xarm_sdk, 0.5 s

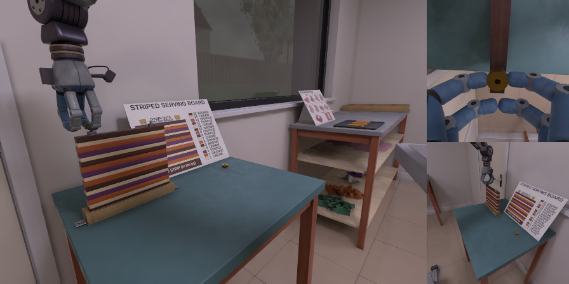R 875 70 1060, -1 0 -100, -97 23 1, 19, tips 19 -17 131, 18 18 131, -18 8 129, -18 -8 129. Base. Camera 385 331 1132, 48 -85 -23, -87 -49 -4
arm.set_servo_cartesian([875.0, 70.2, 1060.0, 179.7, 0.1, -103.3])
arm.set_gripper_position(130)
arm.move_thumb(18.6, -17.5, 130.8)
arm.move_index(18.4, 17.8, 130.9)
arm.move_middle(-18.4, 7.7, 128.5)
arm.move_ring(-18.4, -8.2, 128.5)
base.move(0.0, 0.0, 0.0)

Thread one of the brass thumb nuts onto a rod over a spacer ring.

arm.set_servo_cartesian([874.9, 70.1, 1057.0, 179.7, 0.0, -103.3])
arm.set_gripper_position(25)
arm.move_thumb(18.6, -12.3, 128.5)
arm.move_index(18.4, 9.7, 126.6)
arm.move_middle(-18.4, 5.7, 127.5)
arm.move_ring(-18.4, -7.2, 127.5)
base.move(-0.1, -0.1, 0.0)
